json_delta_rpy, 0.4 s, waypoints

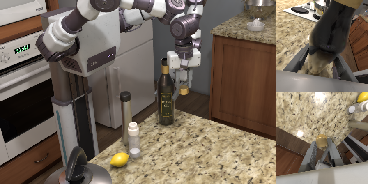R 555 -26 225, 0 0 -100, -67 -74 0, 32. L 432 35 126, 7 -90 -42, -100 -8 0, 69. Camera 1151 -1017 807, -56 69 -46, 79 61 -5

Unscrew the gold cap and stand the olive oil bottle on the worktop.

{"right": {"position": {"x": 26.3, "y": -17.4, "z": -90.0}, "rotation": {"roll": 0.0, "pitch": -0.2, "yaw": -0.3}, "grip": 0.00}, "left": {"position": {"x": 0.0, "y": 0.2, "z": -2.0}, "rotation": {"roll": 0.3, "pitch": -0.2, "yaw": 0.6}, "grip": 1.00}}
